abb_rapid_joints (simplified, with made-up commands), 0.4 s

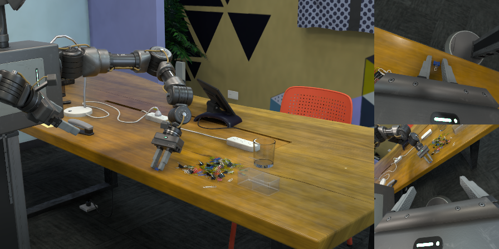R joints 81 40 -53 122 -65 15 -66, 454 -59 299, 1 81 -59, 92 -24 -31, 110. L joints 77 76 -103 107 -44 24 -146, 402 368 16, 3 -65 -76, -100 -3 -1, 25. Torso joints 670. Camera 1631 -935 706, -61 74 -29, 77 64 -1
T_ROB_R: MoveAbsJ [80.5,39.5,-53.1,122.2,-65.1,14.6,-66.1], v10, fine, tool0;
T_ROB_R: g_MoveTo 110.0;
T_ROB_L: MoveAbsJ [77.3,76.2,-103.4,107.4,-44.2,23.8,-146.2], v10, fine, tool0;
T_ROB_L: g_MoveTo 25.1;
Set_torso [670.0];

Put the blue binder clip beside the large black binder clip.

T_ROB_R: MoveAbsJ [80.6,38.6,-53.4,122.6,-65.1,13.4,-65.8], v20, fine, tool0;
T_ROB_R: g_MoveTo 70.0;
T_ROB_L: MoveAbsJ [79.9,78.0,-101.5,109.2,-47.4,24.2,-142.8], v60, fine, tool0;
T_ROB_L: g_MoveTo 25.4;
